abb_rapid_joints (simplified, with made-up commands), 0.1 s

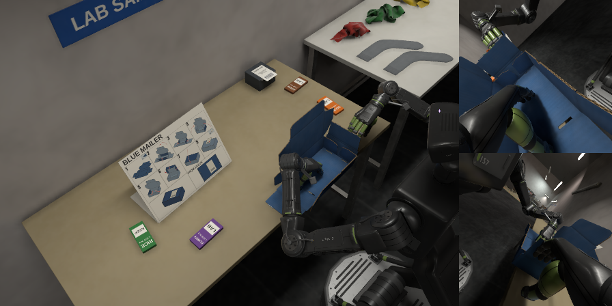R joints 34 52 -18 106 114 -85 -54, 394 -194 951, -1 37 -93, -2 93 37, 64, tips 15 5 125, 21 84 125, 4 84 125, -13 86 122, -27 87 109. L joints 47 30 -42 99 83 -87 -45, 434 73 865, 1 -4 -100, 10 99 -3, 96, tips 15 12 122, 21 -106 124, 4 -106 125, -13 -107 121, -28 -105 102. Torso joints 369. Base. Camera -117 914 2186, 51 -40 -76, -68 -73 -7
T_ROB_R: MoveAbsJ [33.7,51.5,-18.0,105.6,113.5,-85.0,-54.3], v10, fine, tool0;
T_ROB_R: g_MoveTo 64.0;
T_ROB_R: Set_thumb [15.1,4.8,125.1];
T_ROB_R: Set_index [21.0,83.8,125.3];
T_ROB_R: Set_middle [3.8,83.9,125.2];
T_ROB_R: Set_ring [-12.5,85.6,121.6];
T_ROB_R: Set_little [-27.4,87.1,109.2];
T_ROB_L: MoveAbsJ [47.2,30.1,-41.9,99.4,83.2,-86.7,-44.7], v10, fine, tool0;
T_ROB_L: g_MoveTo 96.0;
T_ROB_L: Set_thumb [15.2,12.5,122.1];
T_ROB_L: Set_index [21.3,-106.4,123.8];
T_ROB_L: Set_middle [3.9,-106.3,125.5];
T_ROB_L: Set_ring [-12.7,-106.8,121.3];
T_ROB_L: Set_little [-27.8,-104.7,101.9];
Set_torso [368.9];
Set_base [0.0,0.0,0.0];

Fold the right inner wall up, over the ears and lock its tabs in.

T_ROB_R: MoveAbsJ [36.3,48.5,-19.8,105.0,112.8,-84.5,-52.3], v150, fine, tool0;
T_ROB_R: g_MoveTo 60.6;
T_ROB_R: Set_thumb [15.1,7.8,124.1];
T_ROB_R: Set_index [21.1,82.5,125.3];
T_ROB_R: Set_middle [3.8,82.2,125.2];
T_ROB_R: Set_ring [-12.5,82.8,121.6];
T_ROB_R: Set_little [-27.9,85.0,109.4];
T_ROB_L: MoveAbsJ [46.1,30.2,-42.5,98.7,82.2,-86.0,-44.9], v80, fine, tool0;
T_ROB_L: g_MoveTo 88.9;
T_ROB_L: Set_thumb [18.6,8.4,123.0];
T_ROB_L: Set_index [21.2,-106.2,123.8];
T_ROB_L: Set_middle [1.8,-100.4,127.3];
T_ROB_L: Set_ring [-12.6,-106.7,121.3];
T_ROB_L: Set_little [-28.5,-105.8,101.5];
